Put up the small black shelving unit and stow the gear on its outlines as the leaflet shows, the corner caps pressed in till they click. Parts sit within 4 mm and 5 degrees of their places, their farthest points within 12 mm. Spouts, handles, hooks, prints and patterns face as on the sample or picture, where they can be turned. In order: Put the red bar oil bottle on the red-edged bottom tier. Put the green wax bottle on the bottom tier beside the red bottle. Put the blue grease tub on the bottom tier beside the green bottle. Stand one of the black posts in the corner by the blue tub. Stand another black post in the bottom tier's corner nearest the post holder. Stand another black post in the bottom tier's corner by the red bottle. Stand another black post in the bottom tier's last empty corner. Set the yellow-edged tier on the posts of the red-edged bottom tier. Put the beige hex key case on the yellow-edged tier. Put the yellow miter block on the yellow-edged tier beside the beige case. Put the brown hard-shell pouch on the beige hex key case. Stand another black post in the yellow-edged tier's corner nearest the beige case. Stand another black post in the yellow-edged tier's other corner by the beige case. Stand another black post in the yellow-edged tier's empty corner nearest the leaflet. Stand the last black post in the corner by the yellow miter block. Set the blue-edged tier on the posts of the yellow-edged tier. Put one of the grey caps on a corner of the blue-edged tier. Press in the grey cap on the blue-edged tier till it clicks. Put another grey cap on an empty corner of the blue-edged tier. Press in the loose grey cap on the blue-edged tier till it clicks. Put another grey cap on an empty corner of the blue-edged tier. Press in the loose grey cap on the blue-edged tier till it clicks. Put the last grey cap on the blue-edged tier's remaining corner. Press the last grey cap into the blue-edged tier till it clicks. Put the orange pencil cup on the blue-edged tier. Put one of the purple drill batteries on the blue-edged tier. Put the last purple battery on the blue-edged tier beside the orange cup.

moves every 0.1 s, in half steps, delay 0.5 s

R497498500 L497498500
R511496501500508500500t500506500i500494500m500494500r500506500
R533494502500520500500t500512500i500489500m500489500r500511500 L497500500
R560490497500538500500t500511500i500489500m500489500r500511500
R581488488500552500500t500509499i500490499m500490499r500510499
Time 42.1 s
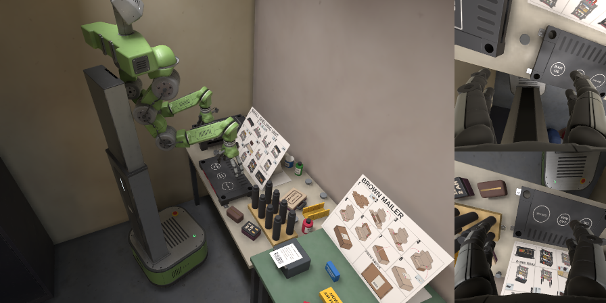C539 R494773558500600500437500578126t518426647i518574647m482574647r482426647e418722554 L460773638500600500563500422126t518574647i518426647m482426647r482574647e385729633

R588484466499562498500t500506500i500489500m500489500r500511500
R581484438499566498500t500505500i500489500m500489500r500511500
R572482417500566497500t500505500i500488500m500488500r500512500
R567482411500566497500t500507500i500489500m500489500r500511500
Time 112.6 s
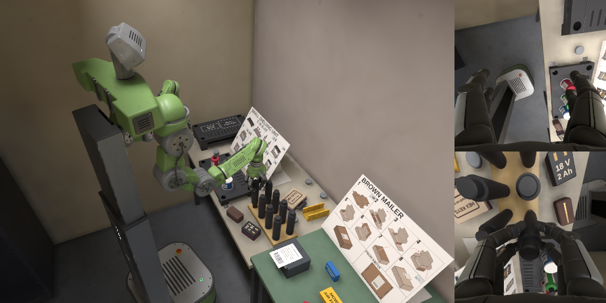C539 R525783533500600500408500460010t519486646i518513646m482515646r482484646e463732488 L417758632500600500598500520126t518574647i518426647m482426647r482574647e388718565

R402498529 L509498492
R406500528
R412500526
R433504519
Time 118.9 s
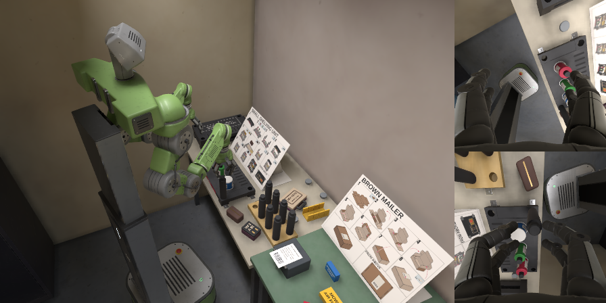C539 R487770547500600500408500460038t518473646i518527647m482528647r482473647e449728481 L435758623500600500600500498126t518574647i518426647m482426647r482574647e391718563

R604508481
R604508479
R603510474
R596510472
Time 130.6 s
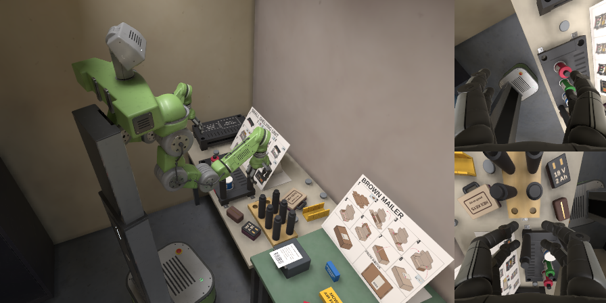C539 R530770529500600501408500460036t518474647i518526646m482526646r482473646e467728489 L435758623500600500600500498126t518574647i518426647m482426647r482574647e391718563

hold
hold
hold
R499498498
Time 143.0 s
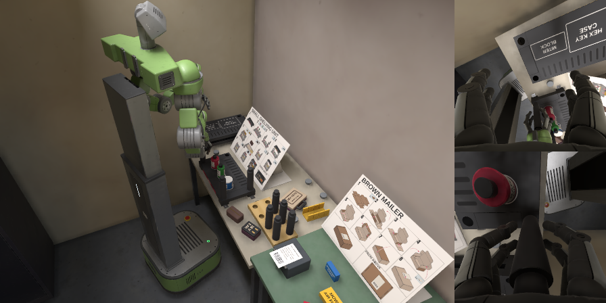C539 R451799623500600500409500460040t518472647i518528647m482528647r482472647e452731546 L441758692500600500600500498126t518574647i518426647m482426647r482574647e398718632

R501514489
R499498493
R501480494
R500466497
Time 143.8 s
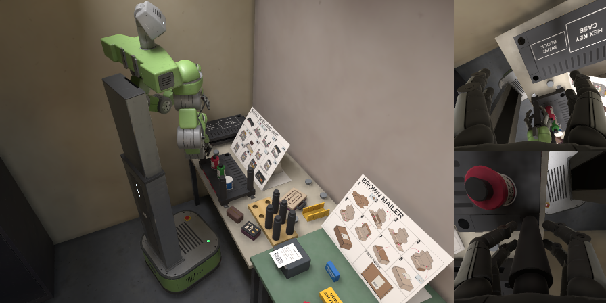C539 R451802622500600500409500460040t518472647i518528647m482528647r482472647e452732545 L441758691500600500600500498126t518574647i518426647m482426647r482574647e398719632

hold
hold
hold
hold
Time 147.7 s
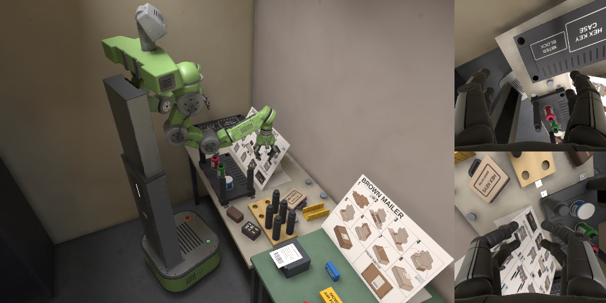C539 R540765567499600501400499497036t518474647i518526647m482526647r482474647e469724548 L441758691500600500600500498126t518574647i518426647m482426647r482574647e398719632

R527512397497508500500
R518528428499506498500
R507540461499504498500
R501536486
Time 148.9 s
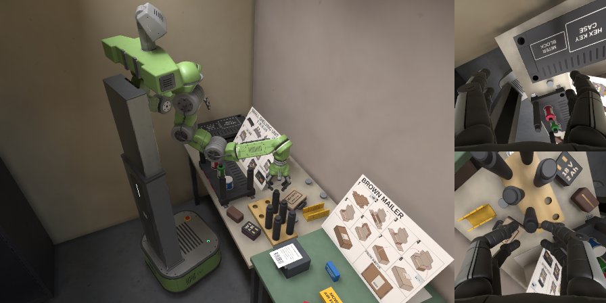C539 R551774523500600500401500511036t518474647i518526647m482526647r482474647e478728538 L442758691500600500600500498126t518574647i518426647m482426647r482574647e398719632

hold
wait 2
R497514500
R496532501
R494542499
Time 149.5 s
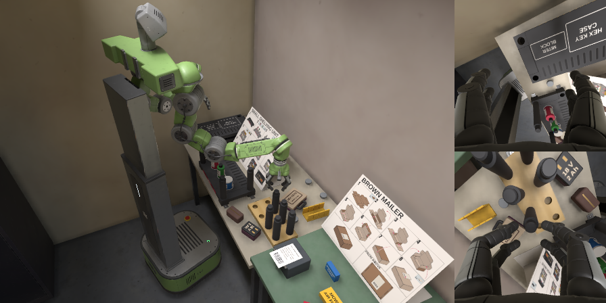C539 R551774523500600500401500511036t518474647i518526647m482526647r482474647e478728538 L442758691500600500600500498126t518574647i518426647m482426647r482574647e398719632

R496544501
R497546500
R497546500t500504500i500497500m500497500r500503500
R497542500t500506500i500495500m500495500r500505500
R497536500t500506500m500495500r500505500
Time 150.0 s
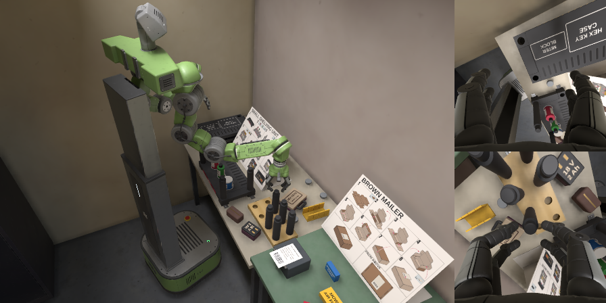C539 R551777523500600500401500511036t518474647i518526647m482526647r482474647e477729538 L442758691500600500600500498126t518574647i518426647m482426647r482574647e398719632

R497522500t500506500i500495500m500495500r500505500
Rt500506500i500495500m500495500r500505500
Rt500506500i500495500m500495500r500505500
Rt500506500i500495500m500495500r500505500
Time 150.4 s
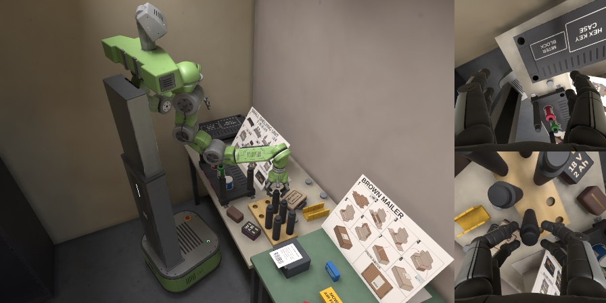C539 R551787523499600500401499511035t518474647i518525647m482526647r482474647e476732539 L442758691500600500600500498126t518574647i518426647m482426647r482574647e398719632

Rt500501500i500495500m500499500r500505500
Rt500502499i500499499m500498499r500502499
Rt500506497i500494497m500492497r500506497
R499496498t500510496i500489495m500487495r500511495
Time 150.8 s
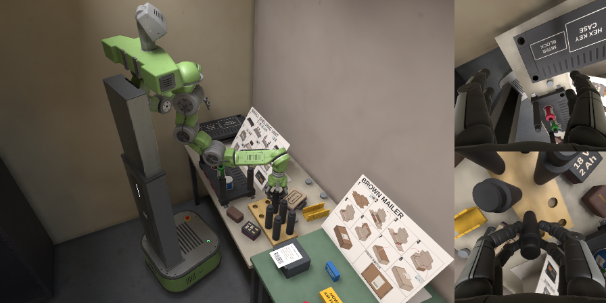C539 R551792523500600500401500511021t518483647i518519647m482520647r482480647e476734539 L442758691500600500600500498126t518574647i518426647m482426647r482574647e398719632

R499484498t500510496i500486495m500485494r500513495
R497470500i500488496
R497462500m500486495r500513495
R497464500
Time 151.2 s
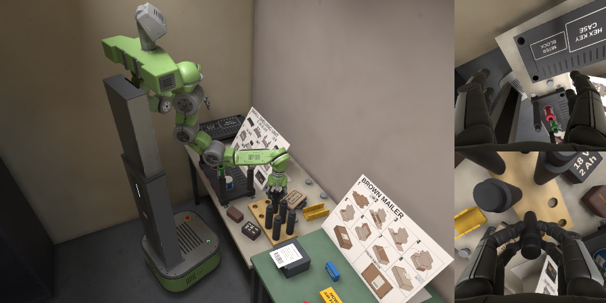C539 R551792523500600500401500511015t518485647i518517647m482518647r482484647e475734539 L442758691500600500600500498126t518574647i518426647m482426647r482574647e398719632

R499476498
R498490501
hold
hold
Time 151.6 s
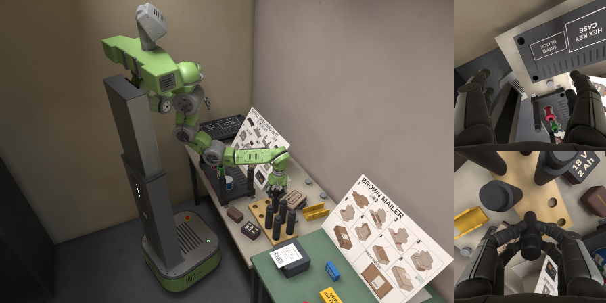C539 R551789523500600500401500511010t519488646i518514645m482516646r482485646e476733539 L442758691500600500600500498126t518574647i518426647m482426647r482574647e398719632

R495480507
R491462520
R481464555
R469480585
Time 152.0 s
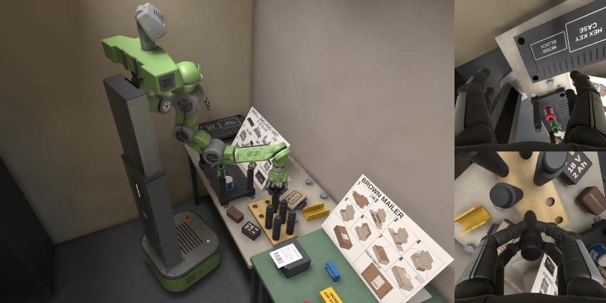C539 R551785523500600500401500511010t519488646i518514645m482516646r482485646e476732539 L442758691500600500600500498126t518574647i518426647m482426647r482574647e398719632

R462490604
R460492608
R463492609
R463494609
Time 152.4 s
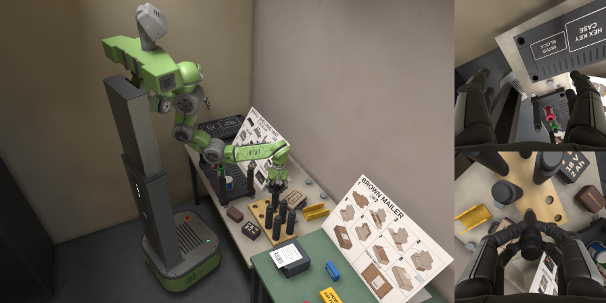C539 R550781525500600500401500511010t519488646i518514645m482516646r482485646e475731539 L442758691500600500600500498126t518574647i518426647m482426647r482574647e398719632

R463494609e484498516
R463494609e489500515
R459494607504500502500
R453494606
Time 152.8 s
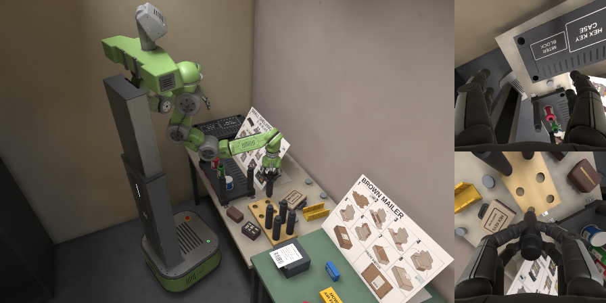C539 R544778545500600499401500511010t519488646i518514645m482516646r482485646e468730544 L441758691500600500600500498126t518574647i518426647m482426647r482574647e398719632

R446494604
R444494601
R440494597
R433494594
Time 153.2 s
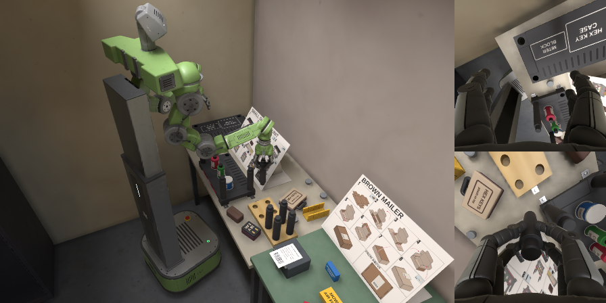C539 R537777567500600499401500511010t519488646i518514645m482516646r482485646e464729547 L442758691500600500600500498126t518574647i518426647m482426647r482574647e398719632

R429494593
R426494590
R428494588
R425494588i501491497m501486495r501514495
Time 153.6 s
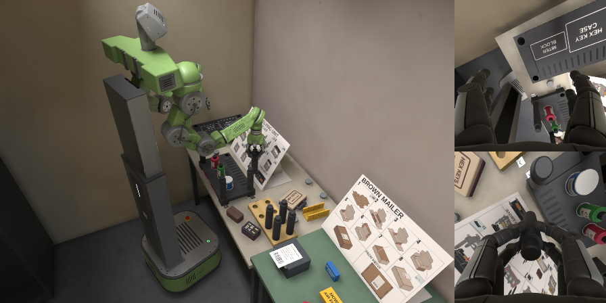C539 R527776588500600500401500511010t519488646i518514645m482516646r482485646e462727549 L442758691500600500600500498126t518574647i518426647m482426647r482574647e398719632

R425492588
R425494588
R427502584503502503500i501490496m501486495r501513495
R433512576
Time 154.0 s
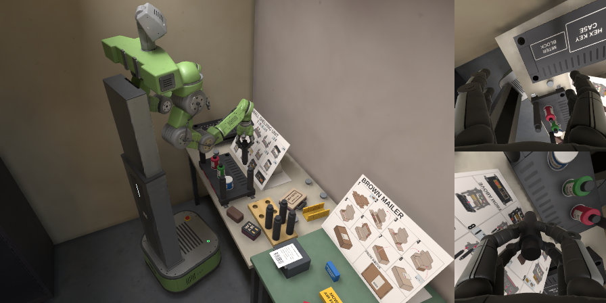C539 R513775608500600500401500511010t519488646i518514645m482516646r482485646e461725553 L441758691500600500600500498126t518574647i518426647m482426647r482574647e398719632

R454526554
R476538528
R492536506
R497522500t499507497i501490497m501486495r501513495
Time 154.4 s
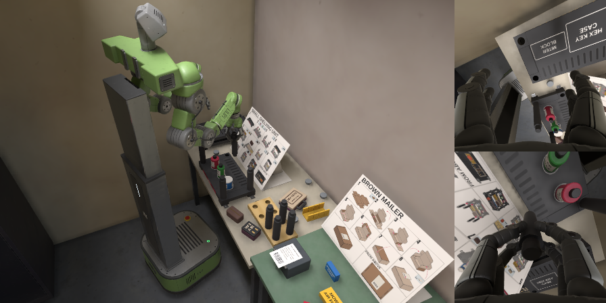C539 R498774626500600500401500511010t519488646i518514646m482516646r482485646e461723560 L441758691500600500600500498126t518574647i518426647m482426647r482574647e398719632

R500508497i501490497m501486495r501513495
R500504497i501490496m501486495r501513495
Ri501490496m501486495r501513495
Ri501490496m501486494r501513495
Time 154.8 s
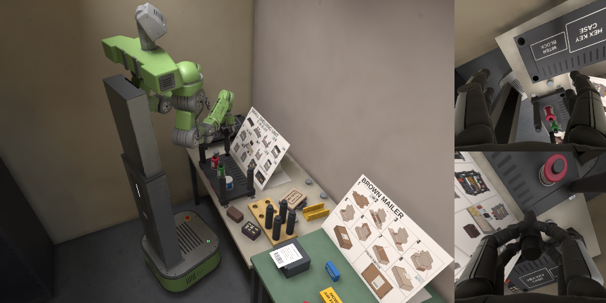C539 R489779638499600500401499512010t519488646i518514646m482516646r482485646e461723566 L441758692500600500600500498126t518574647i518426647m482426647r482574647e398719632

Ri501490496m501486494r501513495
Ri501490496m501486494r501513495
Ri501490496m501486495r501513495
Ri501491496m501486495r501513495
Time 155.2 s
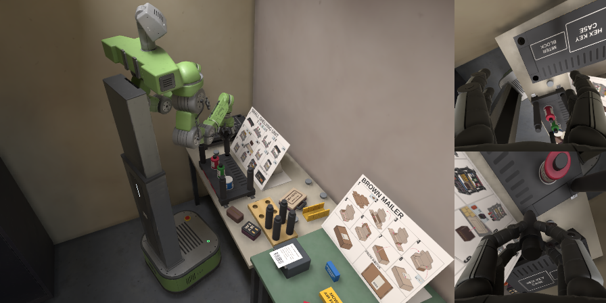C539 R488782638499600501401499512010t519488646i518514646m482516646r482485646e461725566 L441758691500600500600500498126t518574647i518426647m482426647r482574647e398719632

Ri501491496m501486495r501513495
R500498497i502490496m502486494r502513495
Ri502490497m502486495r502513495
Ri502490497m502486495r502513495
Ri502490497m502486495r502513495
Ri502490496m502486494r502513495
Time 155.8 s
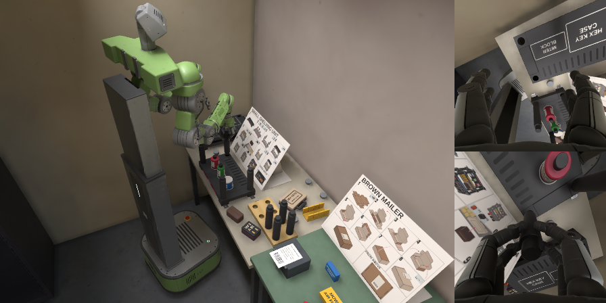C539 R488782638499600501401499512010t519488646i518514646m482516646r482485646e461725566 L441758691500600500600500498126t518574647i518426647m482426647r482574647e398719632

R499502496i502490496m502486494r502513495
R496508495502500499500i502490496m502486494r502513495
R496512495i502490496m502486495r502513495
R497514497i502491496m502486495r502513495
R500514497i502491496m502486495r502513495
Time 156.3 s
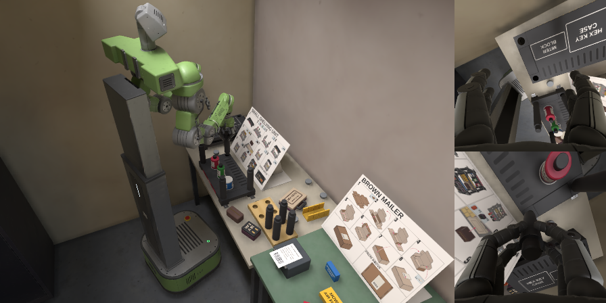C539 R489782638499600501401498512010t519488646i518514646m482516646r482485646e461725566 L441758692500600500600500498126t518574647i518426647m482426647r482574647e398719632

R499518498i502490497m502486495r502513495
R499516498i502490497m502486495r502513495e500512500
R498516494i502491497m502486495r502513495e500512500
R499514493t499506498i502491497m502486495r502513495
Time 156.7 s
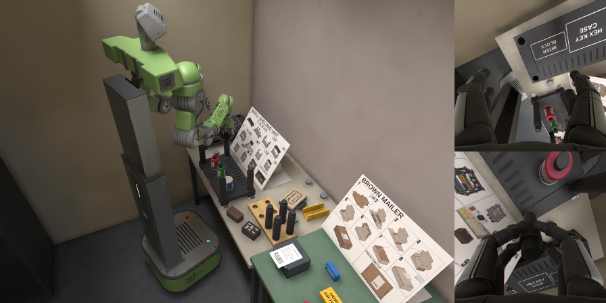C539 R488784638499600502401499512010t519488646i518514646m482516646r482485646e461726565 L441758691500600500600500498126t518574647i518426647m482426647r482574647e398719632

Ri502491497m502486495r502513495
Ri502491497m502486495r502513496
R498510494t499503499i501495499m501493498r501506498
R498504494t500500499i500500501m500500501r500501500
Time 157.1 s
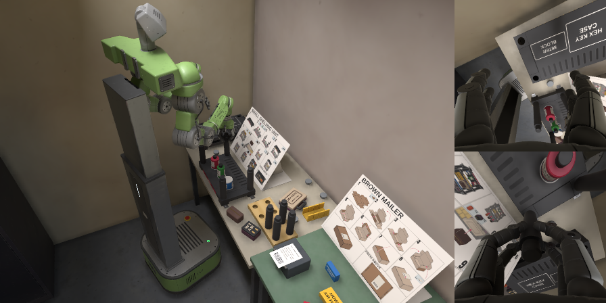C539 R488786638499600502401499512008t519489646i518513645m482516646r482485646e461727565 L441758691500600500600500498126t518574647i518426647m482426647r482574647e398719632

Rt500499500i500501500m500501500r500499500
R499504496t500499500i500502500m500501500r500499500
Rt500498500i500502499m500501499r500499499
R499502496t500497500i500503500m500502500r500498500
R497510497t500488500i500510500m500508499r500491500
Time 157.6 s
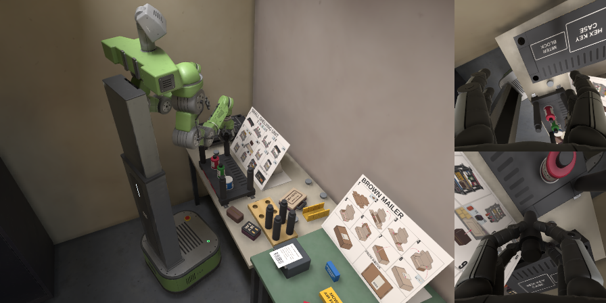C539 R488786638499600502401499512009t519488646i518513645m482516646r482485646e461727565 L441758691500600500600500498126t518574647i518426647m482426647r482574647e398719632

R499526498499500498500t500487501i500515501m500512500r500486501
R498542501i500510501m500509500r500489501
R500552503499500498500i500504500m500503500r500497500
R498548501499500498500m500499500
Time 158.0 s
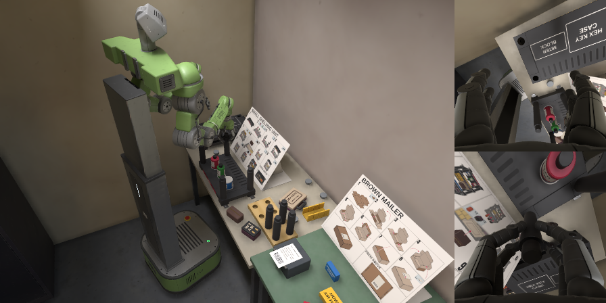C539 R488786638499600502401499512013t519487646i518516646m482519647r482483646e461727565 L441758692500600500600500498126t518574647i518426647m482426647r482574647e398719632

R497538500
R497530497r500501500
R501526494
R498540488
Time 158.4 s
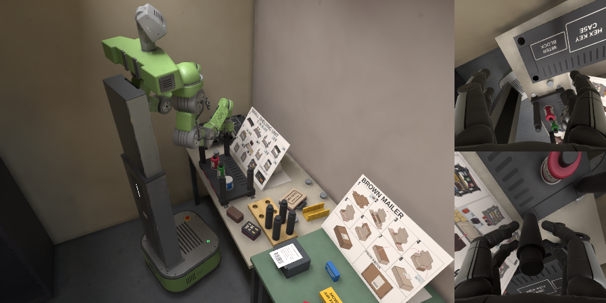C539 R488791638500600501401500512038t519474646i518528646m482529646r482471647e461729565 L441758691500600500600500498126t518574647i518426647m482426647r482574647e398719632

R497552484
R496554483
hold
R498526488
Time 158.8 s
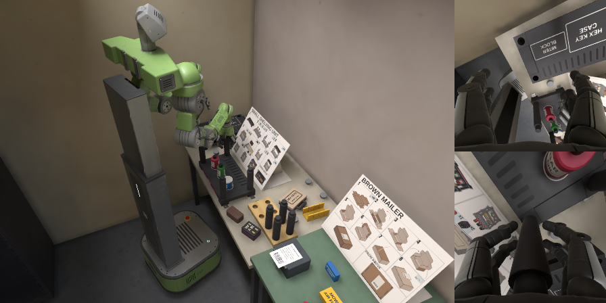C539 R488799639500600501401500512039t519473647i518528646m482529646r482472646e461731566 L441758692500600500600500498126t518574647i518426647m482426647r482574647e398719632

R498510491
R499490496
R499472496
R500462497
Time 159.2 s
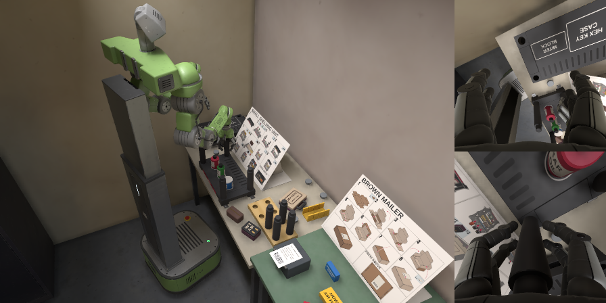C539 R488802638501600502401501512039t519473647i518528646m482528646r482472646e461732566 L441758691500600500600500498126t518574647i518426647m482426647r482574647e398719632

R497468497
R497484497
hold
R500498500
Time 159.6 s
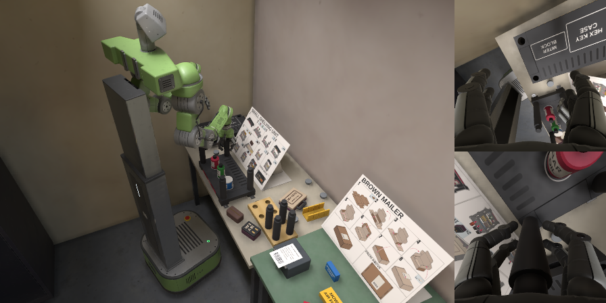C539 R488802638500600500401500512039t519473647i518528646m482528646r482472646e461731566 L441758692500600500600500498126t518574647i518426647m482426647r482574647e398719632

hold
hold
R500476497 Lt500498501i500504501m500504501r500496501
R499450496 Lt500490503i500514504m500514504r500486504
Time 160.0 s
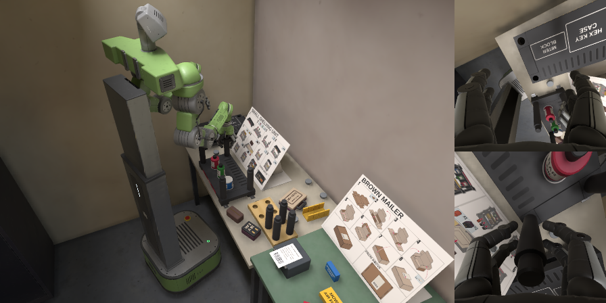C539 R488796638500600500401500512039t519473647i518528646m482528646r482472646e460730566 L441758691500600500600500498126t518574647i518426647m482426647r482574647e398719632

R499420498 Lt500497501i500505502m500505502r500495502
R499402498 L500500497500498500500t500491502i500514503m500514503r500486503
R498390501501504502500 L504504502500492500500t500504498i500493497m500493497r500507497
R497396505503512503500t499497500i500503500m500502500r500497500e502470506 L512512505499482498500e508498509
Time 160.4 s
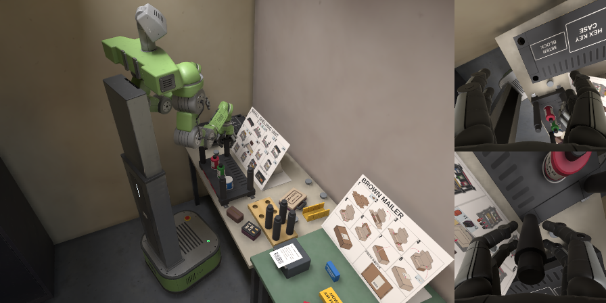C539 R488796638500600500401500512039t519473647i518528646m482528646r482472646e461730566 L441758692500600500600500498126t518574647i518426647m482426647r482574647e398719632

R493430511507528505500t499492500i500508500m500507500r500492500e504470507 L525526511496464498500i500490497m500490497r500510497
R490464519511544507500r500493500e503480503 L534538516493448498500e511510514
R488490523510556510500t500495500 L535536520493446498500
R486498527509562511500 L530530517493454498500
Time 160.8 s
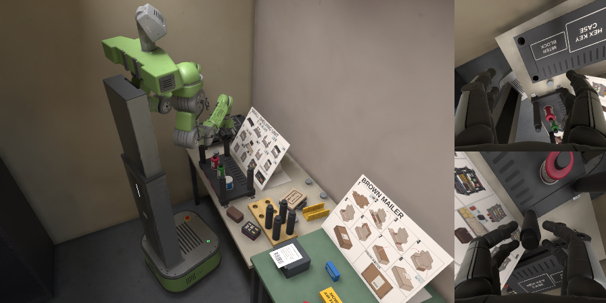C539 R488781638500600501401500512039t519473647i518528646m482528646r482472646e460725566 L441758691500600500600500499115t518567649i518436650m482436650r482564650e398719632

R485502526506564511500 L521522513494464499500
R485502526506566511500 L516518510494470499500
R485502526505566512500 L512512508497476500500
R488504526505566512500 L511510507497480500500
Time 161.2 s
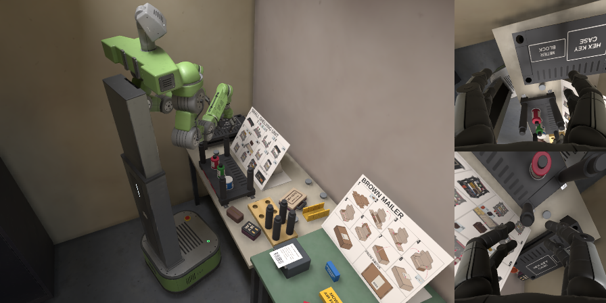C539 R487767641498600506405497530051t518466647i518534646m482533646r482466646e461719566 L446763694501600497598499522126t518572647i518428647m482428647r482572647e401720635

R489506525503564513500 L512510508497478500500
R491512523503564513500 L515514511496474501500
R494516524501566514500 L517516514496468501500
R494522524501566514500 L520516515497464503500
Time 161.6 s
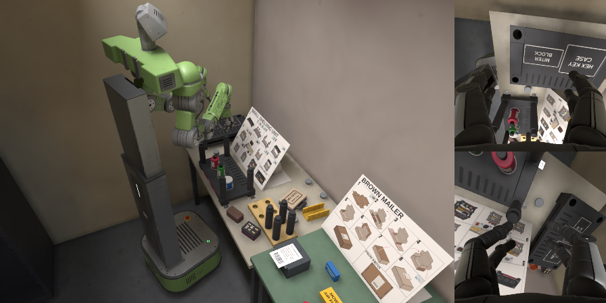C539 R484767647495599512428488568055t518465647i518536646m482535646r482465646e461718567 L451769697503600492587501548126t518572647i518428647m482428647r482572647e405722641

R496526524501564514500 L522518518497458503500
R498528523501564514500 L525520518495454504500
R499532521500564516500 L528520521495450504500
R501536520500564516500 L529522523495446504500
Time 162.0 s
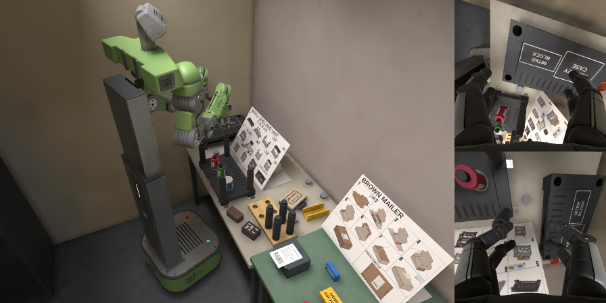C539 R482768652493598517467482593055t518465647i518536646m482535646r482465646e461716569 L454772699503599490578503562126t518572647i518428647m482428647r482572647e407724644

R504538520501564517500 L532524526497442505500
R504542520500566518500 L532526526495438507500
R504544520500564518500 L534526526495436507500
R504544520500564518500 L534530526495436507500
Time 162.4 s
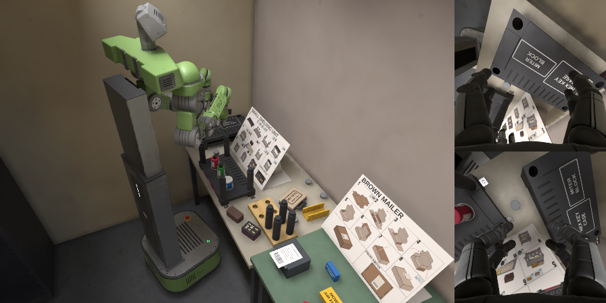C539 R481773657492598520508480598055t518465647i518536646m482535646r482465646e462716572 L458775703504599488560507579126t518572647i518428647m482428647r482572647e411725649

R504548520500562518500 L534532526494436508500
R504552517498558517500 L530534524495440507500
R505552512500542513500 L522538518497456505500
R501546504501526507500e505506506 L512540508500476503500e513504515
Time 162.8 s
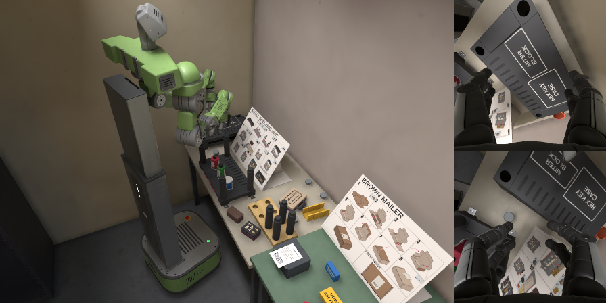C539 R482782663490597524558486580055t518465647i518536646m482535646r482465646e463717575 L465781709505599486520513597126t518572647i518428647m482428647r482572647e416726655

R500534500 L504532502501490502500
R497522497 L500520497
R500508497e501514502 L500506497e503496503
Re500514500 Le501494502
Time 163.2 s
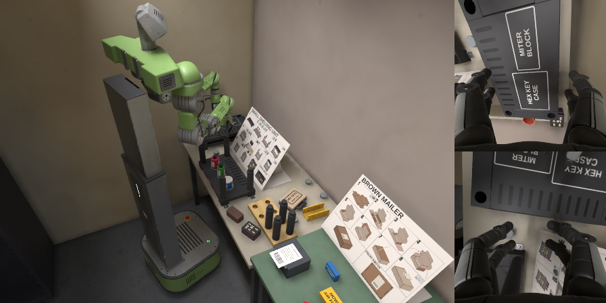C539 R483792668489596527588497547055t518465647i518536646m482535646r482465646e464719579 L473788714506598484475517595126t518572647i518428647m482428647r482572647e422724663

hold
hold
hold
hold
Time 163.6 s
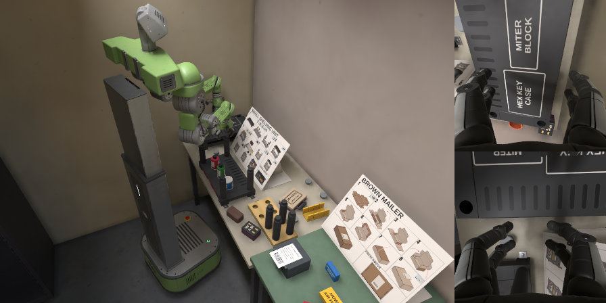C539 R483800669489595528593500537055t518465647i518536646m482535646r482465646e465720580 L474795716506598484464517592126t518572647i518428647m482428647r482572647e424725665

hold
L499496496
hold
hold
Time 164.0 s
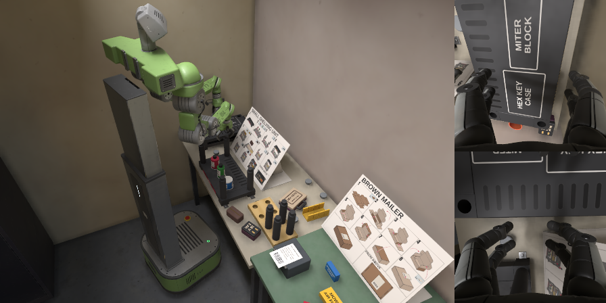C539 R483800669489595529593500537055t518465647i518536646m482535646r482465646e465722580 L474796716506599484464517592126t518572647i518428647m482428647r482572647e424724665

hold
R499518498 L499518496
R499536498501502502500 L501538494499500498500
R499548498 L501548494
R500542500 L499542496
R497526503 L501526492
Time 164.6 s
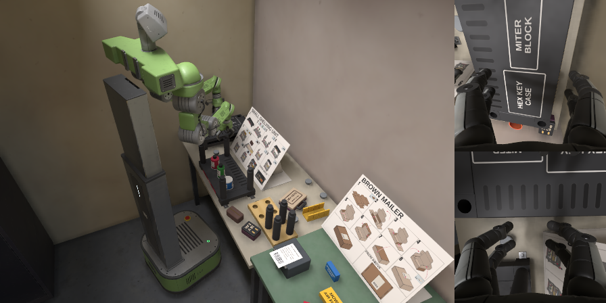C539 R483800669489595529593500537055t518465647i518536646m482535646r482465646e465722580 L474796716506599484464517592126t518572647i518428647m482428647r482572647e424724664

R495508507 L503510487
R495498509 L504498483
R492498509 L506496482
R493498511 L506496482
